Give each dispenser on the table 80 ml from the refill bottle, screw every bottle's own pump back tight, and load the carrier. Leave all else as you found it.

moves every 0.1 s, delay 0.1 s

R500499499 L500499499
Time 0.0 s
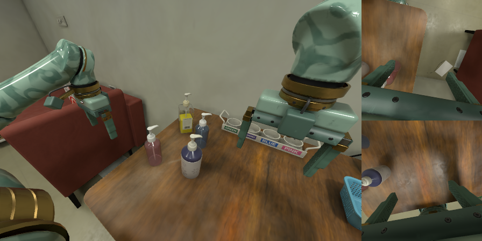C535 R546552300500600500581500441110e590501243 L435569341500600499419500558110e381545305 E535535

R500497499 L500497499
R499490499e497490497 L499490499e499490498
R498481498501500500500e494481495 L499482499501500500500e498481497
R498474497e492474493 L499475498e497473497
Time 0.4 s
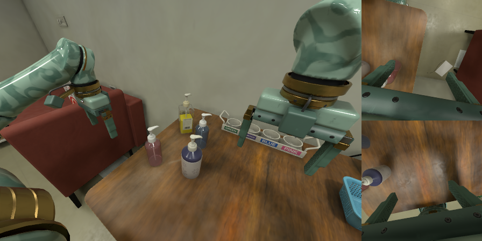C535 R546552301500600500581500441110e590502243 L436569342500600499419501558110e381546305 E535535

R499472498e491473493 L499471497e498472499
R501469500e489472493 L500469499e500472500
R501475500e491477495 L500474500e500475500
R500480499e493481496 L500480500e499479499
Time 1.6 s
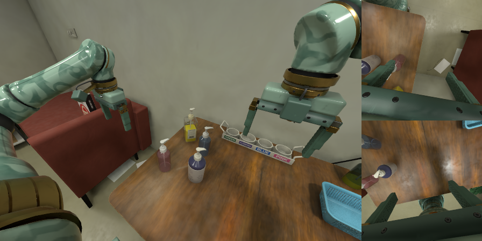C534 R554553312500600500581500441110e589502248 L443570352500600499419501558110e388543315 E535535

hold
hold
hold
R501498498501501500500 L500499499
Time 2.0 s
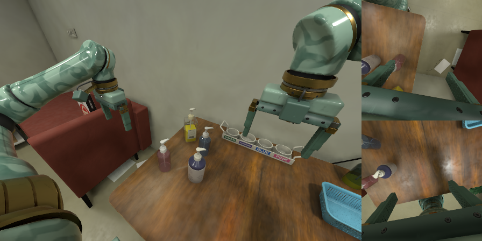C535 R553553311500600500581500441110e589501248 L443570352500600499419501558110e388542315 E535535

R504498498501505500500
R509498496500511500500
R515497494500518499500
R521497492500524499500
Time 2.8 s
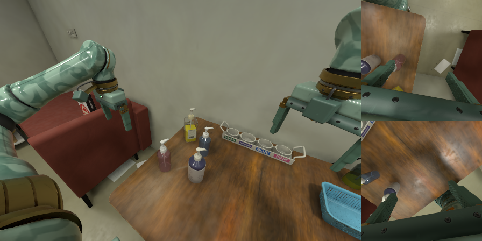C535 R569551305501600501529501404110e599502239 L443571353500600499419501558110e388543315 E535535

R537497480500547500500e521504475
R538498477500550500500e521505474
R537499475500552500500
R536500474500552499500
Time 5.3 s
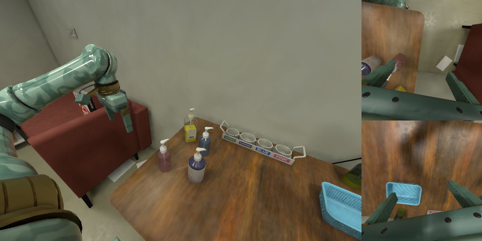C534 R609554273500600500404500527110e619512203 L444573355501600502424500565110e388543314 E535535

L506510511505510498500e502508500
L507511513506512498500e502506500
R500500499 L508513513506514498500e501508500
L510514516508516499500e502509501
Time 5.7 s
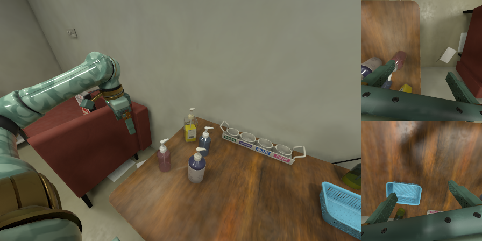C534 R609554273500600500404500527110e619512203 L447578360505599509436497577110e388546315 E535535

L512514519510517499500e504510503
L515514521512520499500e504511503
L517513522513522500500e506511505
L520512523515524502500e505510505
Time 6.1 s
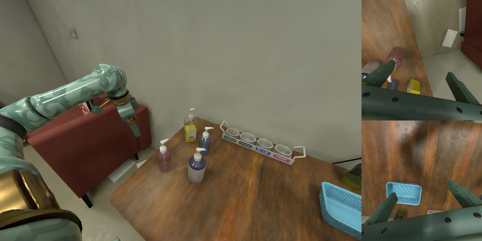C535 R609554274500600500404500527110e620512203 L452584367509598520456486589110e389549316 E535535

L523510525517526503500
L526508526519528504500e510512508
L530505526520530505500e511511509
L534503525522531505500e511507509
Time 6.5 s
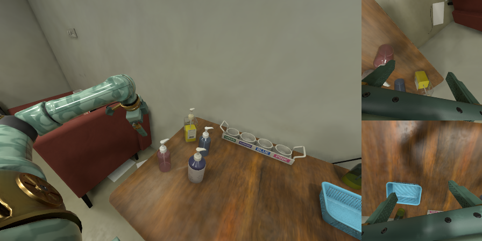C535 R609554273500600500404500527110e619512203 L462588378516591538493463593110e392553319 E535535

L539500523523531506500e510506509
L542496521525531507500e511503510
L544492517527532509500e513501511
L546489513528533510500e513499511
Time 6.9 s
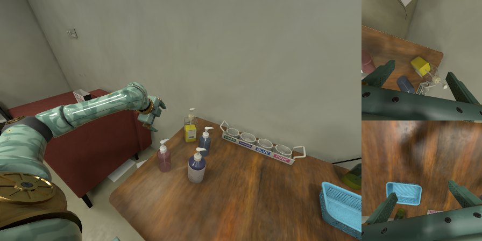C535 R609554273500600500404500527110e619512203 L478588387529578556536437569110e398556323 E535535

L547486509529532511500e513497511
L548484504529532512500e513496511
L548483499530531512500e513494511
L547483494530530512500e514493511
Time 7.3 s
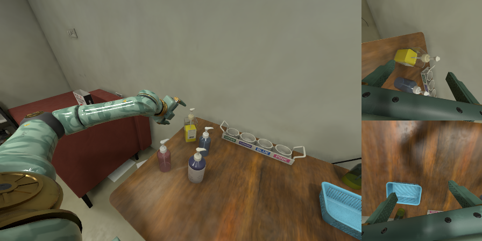C535 R609554274500600500404500527110e620512203 L500582391549556567570429508110e405555329 E535535

L544483489530529513500e513491510
L541484486529528513500e512490509
L536486484527526512500e511489508
L532489483526524511500e510489507
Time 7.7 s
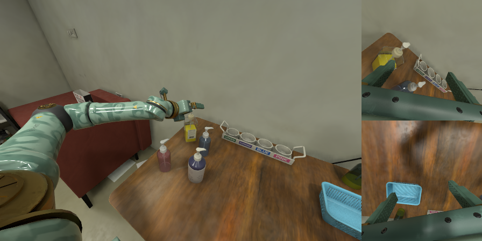C534 R609554273500600500404500527110e619512203 L517576386567539564573451453110e410551333 E535535

L528491482524521510500e509490506
L523493482522519510500e508490505
L518494483519517509500e507490504
L514496485516514507500e505492503
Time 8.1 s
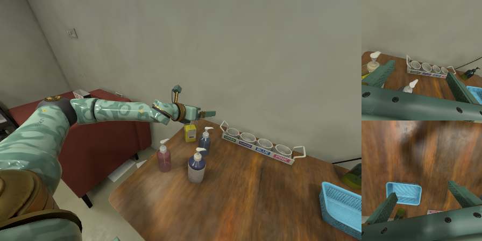C535 R609554273500600500404500527110e619512203 L527573379579530554560482422110e413546336 E535535

L511497488513511506500
L508498490510509505500
L505498493507506503500
L502500496504503501500
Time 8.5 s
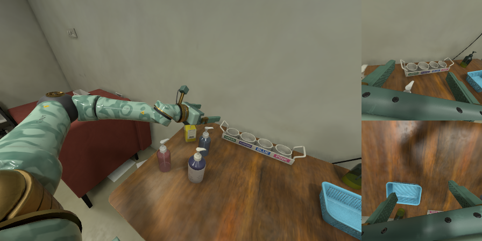C535 R609554273500600500404500527110e619512203 L531572374583528548550499413110e415544336 E535535

hold
hold
L500499500
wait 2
L500498499
hold
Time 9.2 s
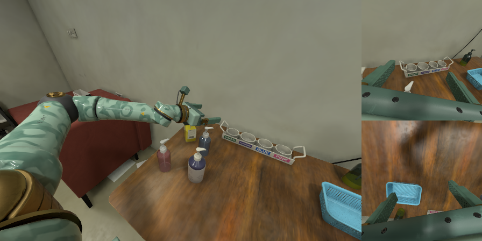C535 R609554273500600500404500527110e619512203 L531572374584527547549500413110e415545336 E535535

hold
L499500500
E491502
E468508
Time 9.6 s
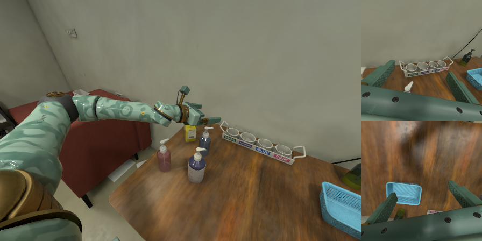C535 R608554274500600500403500526110e620512203 L530572374583527548550500413110e414545336 E535535

E435516
E401524
E375530
E362533
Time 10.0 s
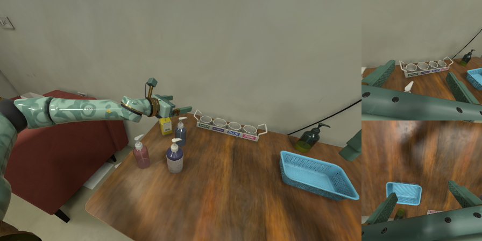C538 R593553302500600500400500499110e623511237 L491570378568527569571500430110e389543309 E520538

E364533
E380529
E409522
E445513
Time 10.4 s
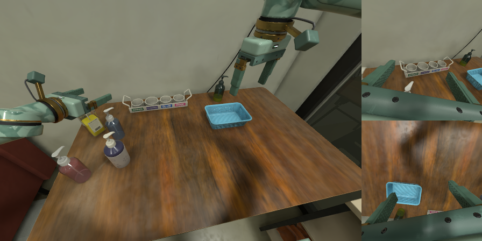C546 R543550343500600500415500447110e602509303 L416568353521527594598500478110e366541241 E488546

hold
hold
hold
hold
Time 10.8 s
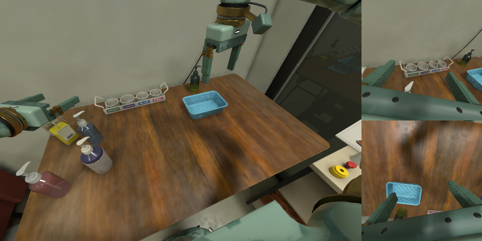C548 R528550348500600500424500435110e592508317 L400568341508527596600500492110e366541223 E480548

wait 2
R507503505500507500460
R515506512500515500460
R526512521500526500466
R534516528500535500500
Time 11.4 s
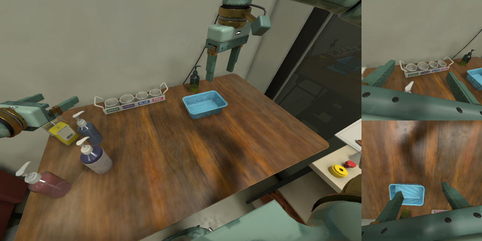C548 R531551351500600500417500444070e594509317 L400568341508527596600500492110e366541223 E480548

R541520533500541500500
R544521536501544500500
R545521537501545499500
R545521537501545499500
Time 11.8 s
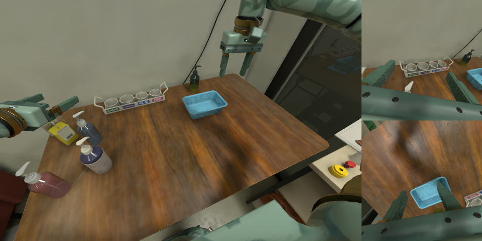C548 R546559364499600499400499496064e600516316 L400568341508527596600500492110e366541223 E480548

R544521537501545499500
R544521537501545499500
R543520535501543499500
R540518533501540499500
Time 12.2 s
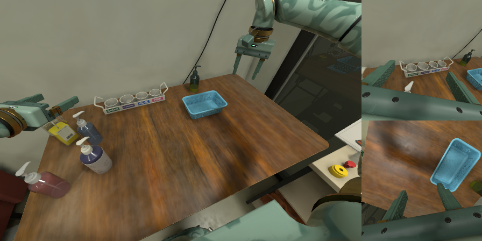C548 R567569382499600499423500564064e600523318 L400568341508527596600500492110e366541223 E480548

R530513525501531499500
R520509517501520499500
R509504508501510499500
hold
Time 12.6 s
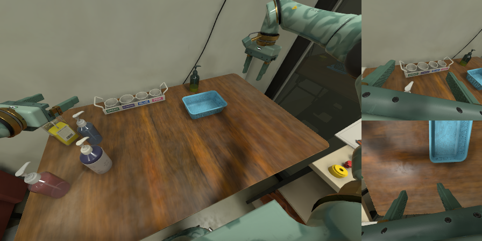C548 R578575391499600499454500589064e596526321 L400568341508527596600500492110e366541223 E480548

R500498500
hold
R500499500
B500501505
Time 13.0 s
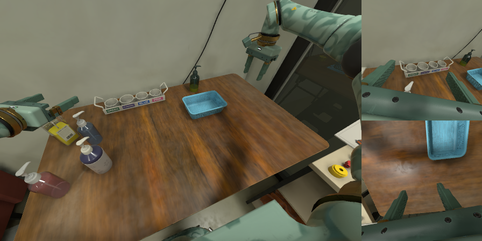C548 R579575391500600500455500590064e596526321 L400568341508527596600500492110e366541223 E480548

B501502513
B502504523
B502505532
B503507541
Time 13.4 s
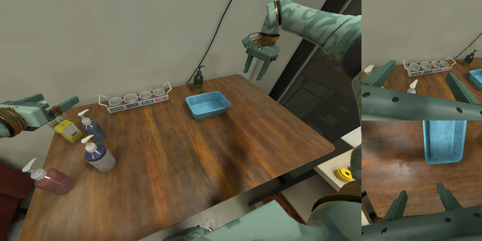C548 R579575391500600500455500589064e594526322 L400568341508527596600500492110e366541221 E480548

B503508550
B504509558
B504511564
B505512571
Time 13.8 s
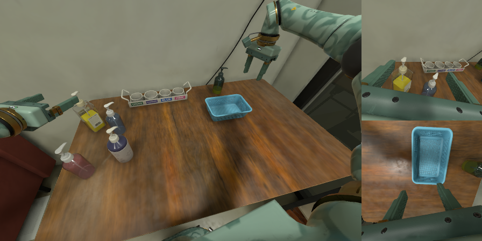C548 R579575391500600500455500589064e595526321 L400568341508527596600500492110e366541223 E480548

B505512575
B505513580
B505514582
L500499499 B505514584
